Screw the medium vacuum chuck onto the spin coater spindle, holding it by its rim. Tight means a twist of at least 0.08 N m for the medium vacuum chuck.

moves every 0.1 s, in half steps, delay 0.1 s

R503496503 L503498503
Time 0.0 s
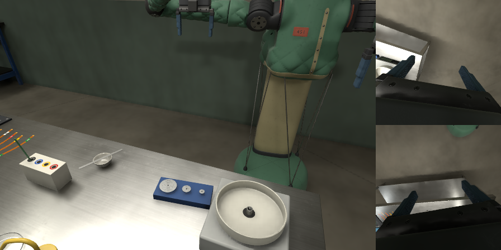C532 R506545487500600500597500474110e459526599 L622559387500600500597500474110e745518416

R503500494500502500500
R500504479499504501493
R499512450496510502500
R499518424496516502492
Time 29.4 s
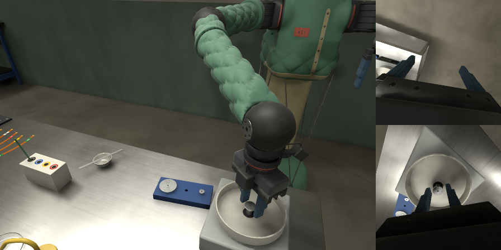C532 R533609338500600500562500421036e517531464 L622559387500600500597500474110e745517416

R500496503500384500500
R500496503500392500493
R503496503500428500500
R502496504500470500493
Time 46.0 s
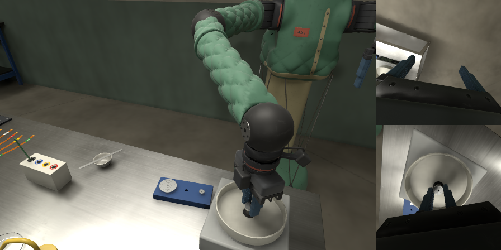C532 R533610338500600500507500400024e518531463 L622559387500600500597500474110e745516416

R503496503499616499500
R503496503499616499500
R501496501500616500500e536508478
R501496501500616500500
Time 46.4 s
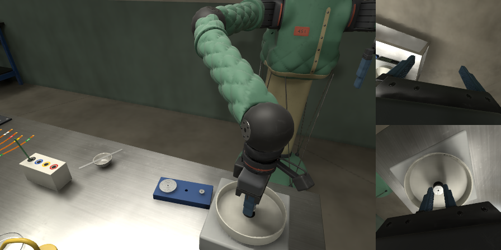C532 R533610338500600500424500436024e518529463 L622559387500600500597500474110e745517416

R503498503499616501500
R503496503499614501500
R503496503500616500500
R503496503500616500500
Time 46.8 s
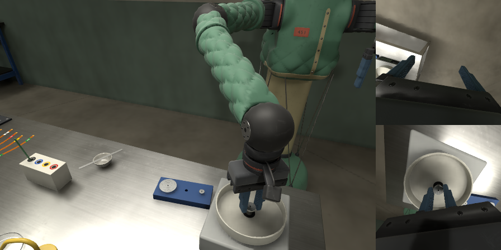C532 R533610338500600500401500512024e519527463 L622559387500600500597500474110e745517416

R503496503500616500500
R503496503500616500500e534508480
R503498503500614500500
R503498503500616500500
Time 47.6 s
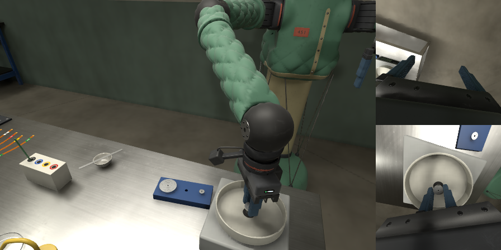C532 R533610338500600500511500599024e521522462 L622559387500600500597500474110e745517416

R503498503500616500500
R503498503500616500500e536514476
R503498503501610499500
R503498503501572499500
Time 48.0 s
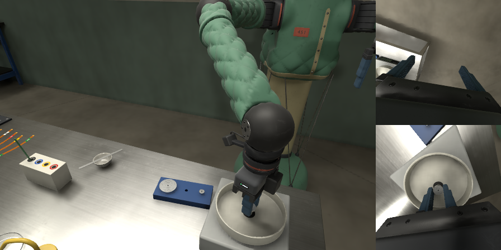C532 R533610338500600500580501560024e522520462 L622559387500600500597500474110e745517416

hold
hold
hold
R502496504500500500500
hold
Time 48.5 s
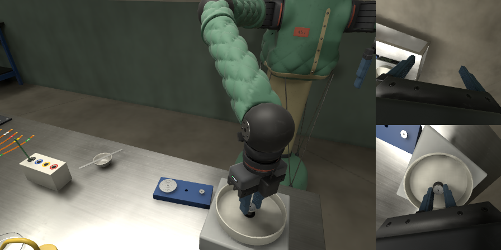C532 R533610338500600500591500541024e523519461 L622559387500600500597500474110e745517416

hold
hold
R502496504500500500500
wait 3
R502496504500496500512
R503496503499488499500
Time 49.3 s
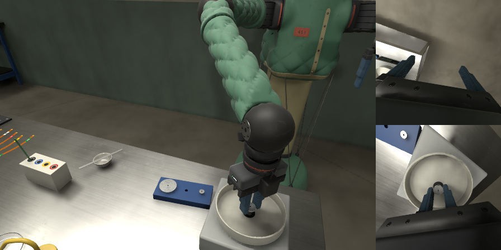C532 R533610338499600500591500541024e523519462 L622559387500600500597500474110e745517416

R503496503499450499500
R499496501500410500500
R499498501500388500500
R500498503500382500500
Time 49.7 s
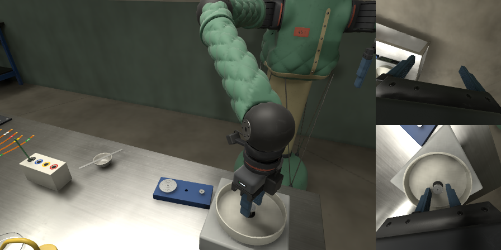C532 R533610338500600500558500581036e521521462 L622559387500600500597500474110e745517416

R500498506500382500500
R499496504499384501500
R500496503499386501500
R500496503500386500500e527534479
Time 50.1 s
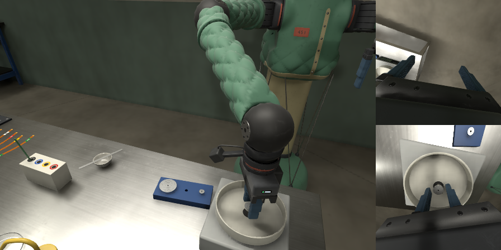C532 R533610338500600500469500595036e520524463 L622559387500600500597500474110e745517416

R500498503500384500500
R500496503500384500500
R502498504500386500500
R500496503499384501500
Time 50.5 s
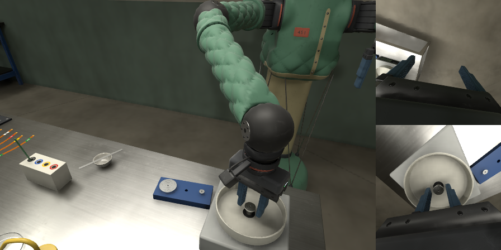C532 R533610338500600500414500551036e519527463 L622559387500600500597500474110e745517416

R501496501499384501500
R502496504500386500500
R502496504500382500500e526530480
R500496503500382500500
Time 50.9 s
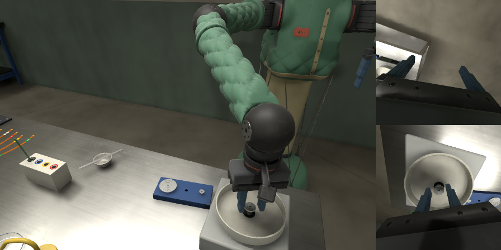C532 R533610338500600500404500472036e518529463 L622559387500600500597500474110e745517416

R501496501500384500500
R500498503500384500500
R500496503500386500500
R500496503500384500500
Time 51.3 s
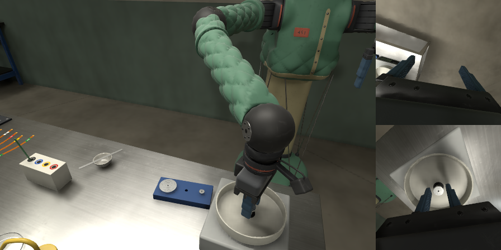C532 R533610338500600500456500410036e518531463 L622559387500600500597500474110e745517416

R500496503500384500500e528524485
R499498504500384500500
R502496504500384500500
R502498504500386500500
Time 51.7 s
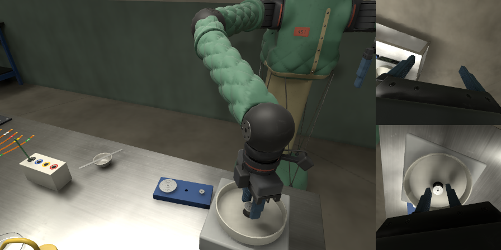C532 R533610338500600500545500411036e517532464 L622559387500600500597500474110e745517416

R500496503500386500500
R500496503500384500500
R500496503500384500500
R500496503500392500493e529520480
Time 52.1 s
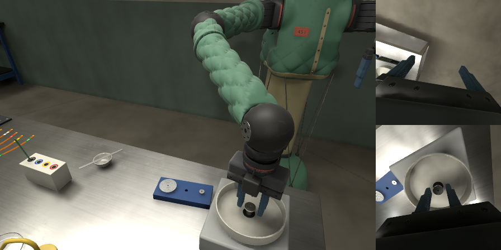C532 R533610338500600500593500463036e517534464 L622559387500600500597500474110e745517416

R500496503500428500500
R503496503500470500500
hold
R503496503499500501493
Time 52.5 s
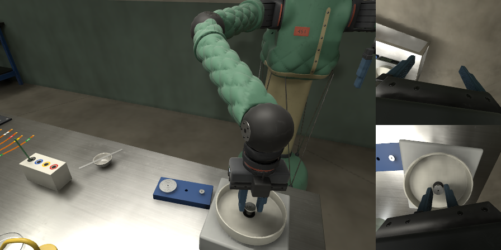C532 R533610338500600500600500495025e517534464 L622559387500600500597500474110e745517416

R500496503
R502496504500500500493
hold
hold
R503496503
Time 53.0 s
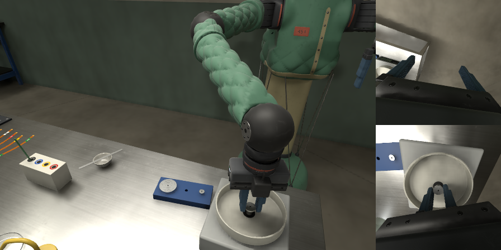C532 R533610338500600500600500495024e517534464 L622559387500600500597500474110e745517416

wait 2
R503496503500546500500
R503496503500592500500
R503496503499614499500
R503496503499614499500
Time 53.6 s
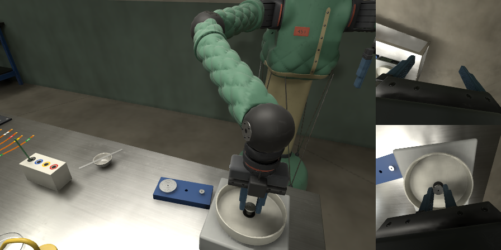C532 R533610338500600500585500447024e517533464 L622559387500600500597500474110e745517416

R503496503500620500500e532510480 Le487510496
R503496503500616500500
R503496503499618499500
R503496503499618499500
